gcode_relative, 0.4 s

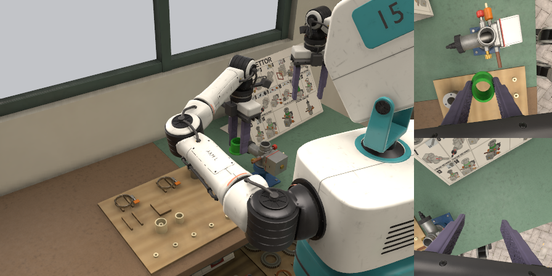R 622 -211 249, 0 0 -100, -28 -96 0, 74. L 542 72 166, 0 0 -100, -97 -25 0, 41. Base. Camera -437 557 914, 78 -30 -55, -36 -93 1

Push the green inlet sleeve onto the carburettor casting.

T2 G91 G1 X-2.6 Y-79.1 Z24.1 A0.0 B0.0 C-0.2 S40.6
